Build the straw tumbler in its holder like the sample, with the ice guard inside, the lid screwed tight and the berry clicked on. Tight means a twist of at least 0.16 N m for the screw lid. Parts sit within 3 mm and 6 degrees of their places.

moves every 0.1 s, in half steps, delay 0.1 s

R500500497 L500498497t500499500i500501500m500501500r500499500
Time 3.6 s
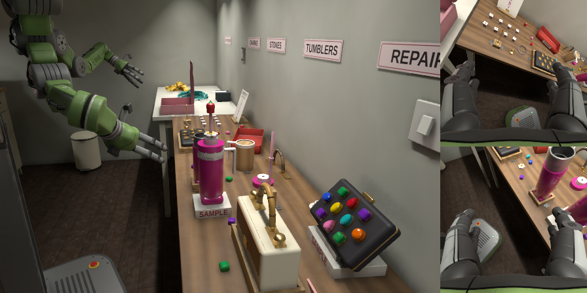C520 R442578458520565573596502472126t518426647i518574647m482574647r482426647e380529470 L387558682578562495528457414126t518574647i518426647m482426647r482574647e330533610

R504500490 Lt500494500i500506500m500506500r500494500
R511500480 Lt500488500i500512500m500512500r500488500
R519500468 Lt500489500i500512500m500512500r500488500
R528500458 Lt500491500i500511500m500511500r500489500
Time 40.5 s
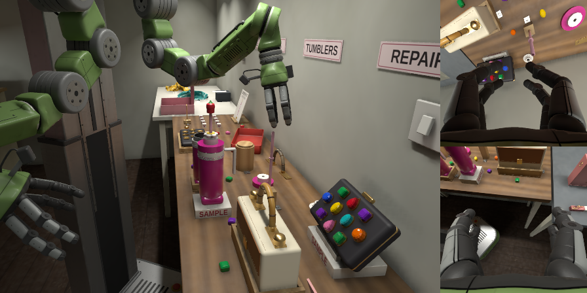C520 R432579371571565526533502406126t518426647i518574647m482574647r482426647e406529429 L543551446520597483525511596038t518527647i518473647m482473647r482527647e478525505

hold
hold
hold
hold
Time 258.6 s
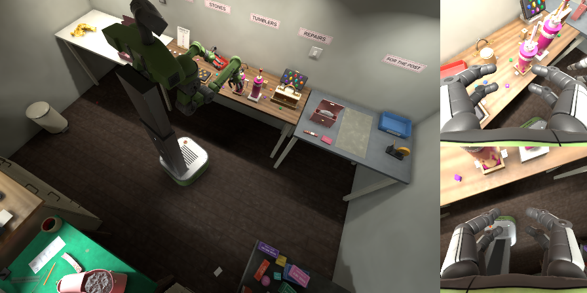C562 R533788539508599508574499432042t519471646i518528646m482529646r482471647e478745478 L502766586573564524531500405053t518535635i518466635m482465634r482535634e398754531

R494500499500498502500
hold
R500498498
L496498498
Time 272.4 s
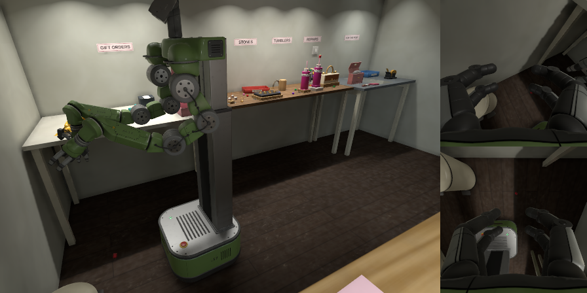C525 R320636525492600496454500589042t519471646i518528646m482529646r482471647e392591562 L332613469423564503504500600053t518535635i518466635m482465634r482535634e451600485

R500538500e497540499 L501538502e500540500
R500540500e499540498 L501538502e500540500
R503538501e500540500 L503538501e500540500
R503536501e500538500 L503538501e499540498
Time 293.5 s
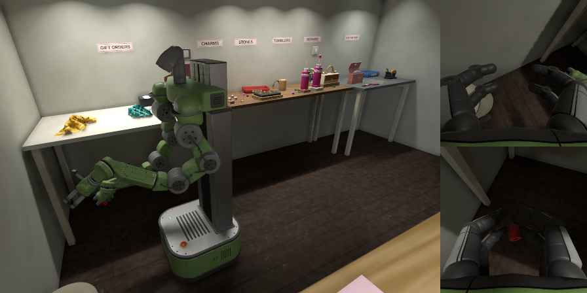C525 R308727559448571548567499574020t519483647i518518646m482518647r482482647e405661567 L332657470423564503504500600053t518535635i518466635m482465634r482535634e450645485

R502478499e499470498 L502476499e503470501
R500484500e499480498 L500484500e500482500
R500492500r500507497
hold
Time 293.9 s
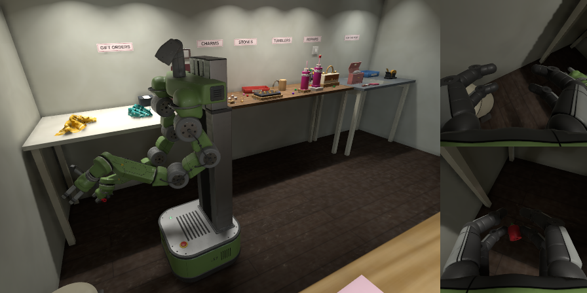C525 R308723559448571548567499574020t519483647i518518646m482518647r482482647e404656567 L332653470423564503504500600053t518535635i518466635m482465634r482535634e450641485

L503498501
Rr500507498
hold
hold
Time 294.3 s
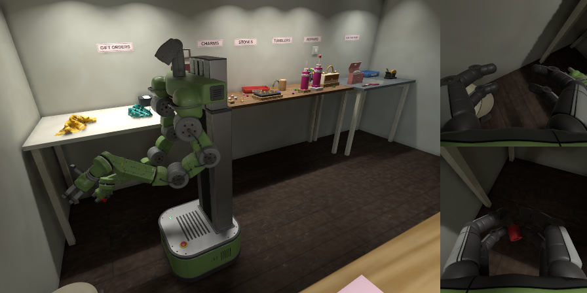C525 R308723559449571548567499574020t519483647i518518646m482518647r482482646e404656567 L332653470423564503504500600053t518535635i518466635m482465634r482535634e450641485

R503494501 L500496500
R503488501m500493498e503492501 L502490499e500490500
R500482500e500482500 L503482501e500482500
R500474500e499474498 L503474501e500474500
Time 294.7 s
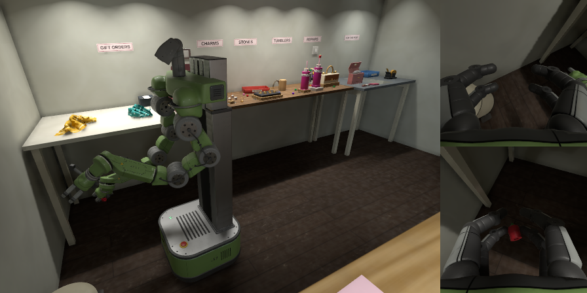C525 R309721559448571548567499574020t519483647i518518646m482518647r482482646e404655567 L332652470423564503504500600053t518535635i518466635m482465634r482535634e450639485

R500468500e500468500 L500466500e497470499
R500462500m500493497e500466500 L500460500e497464499
R500454500e503464501 L501454502e497462499
R501452502e503462501 L503454501e497462499
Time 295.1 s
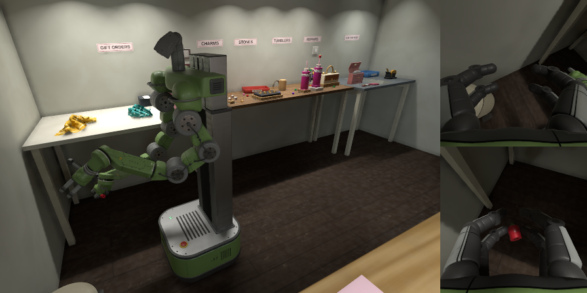C525 R308713559448571548567499574020t519483647i518518646m482518646r482482647e405648567 L332644470423564503504500600053t518535635i518466635m482465634r482535634e450631485

R501458502e501462502 L503458501e497462499
R502462499e500462500 L502462499e500462500
R502462499e500462500 L500462500e500462500
R500460500e500462500 L500460500e497462499
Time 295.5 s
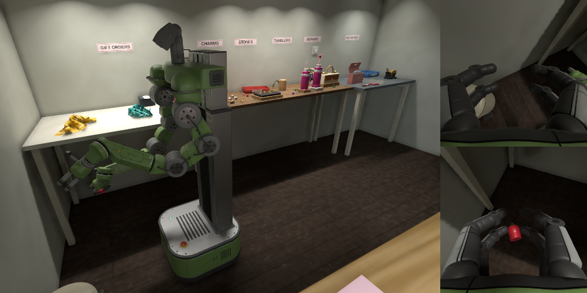C525 R309706559448571548567499574020t519483647i518518646m482518646r482482647e405642567 L332636470423564503504500600053t518535635i518466635m482465634r482535634e450625485

R500462500m500493498r500508498e500462500 L503462501e500464500
R500460500e500462500 L503460501e500462500
R502460499e500462500 L503460501e500462500
R501460502e500462500 L501462502e497464499
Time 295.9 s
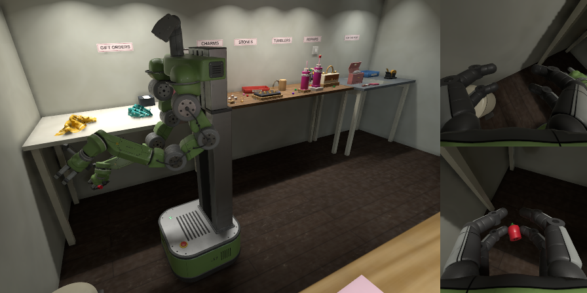C525 R308697559448571548567499574020t519483647i518518646m482518646r482482647e405632567 L332627470423564503504500600053t518535635i518466635m482465634r482535634e450615485

R501462502e500462500 L501462502e497464499
R500460500e500462500 L502460499e499462498
R502464499e500462500 L502464499e500462500
R502462499m500493499e500462500 L503464501e500462500
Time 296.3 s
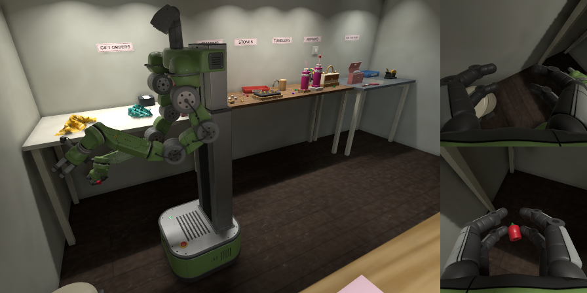C525 R308690559448571548567499574020t519483647i518518646m482518646r482482647e405626567 L332620470423564503504500600053t518535635i518466635m482465634r482535634e450609485

R503462501e500462500 L503462501e500462500
R500458500e500462500 L501458502e497462499
R501462502e500464500 L501462502e497464499
R500464500m500493497e500464500 L503464501e500466500
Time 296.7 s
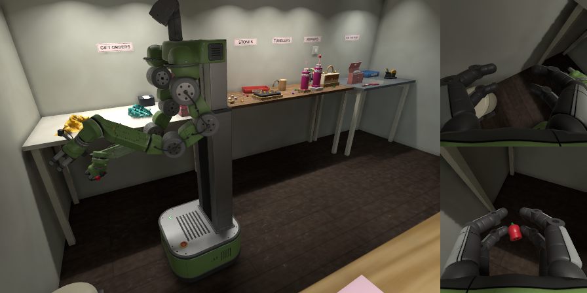C525 R308682559448571548567499574020t519483647i518518646m482518647r482482647e405618567 L332612470423564503504500600053t518535635i518466635m482465634r482535634e450601485

R502464499e500464500 L502464499e500464500
R502462499e500464500 L502464499e499464498
R501462502m500493497e500464500 L503462501e497464499
R501464502e500464500 L503462501e500464500
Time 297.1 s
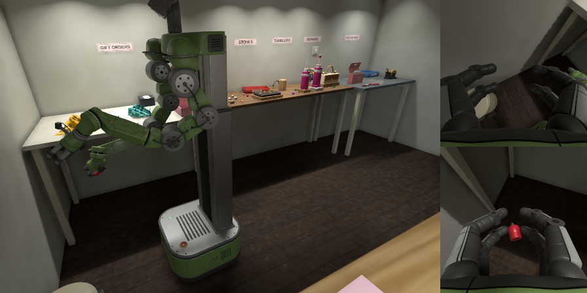C525 R308674559448571548567499574020t519483647i518518646m482518647r482482647e405610567 L332605470423564503504500600053t518535635i518466635m482465634r482535634e450594485

R500462500m500492498r500507498e500464500 L501462502e497464499
R502464499e500464500 L500464500e497466499
R502462499r500507497e500464500 L502462499e497464499
R503466501e500464500 L503464501e500464500
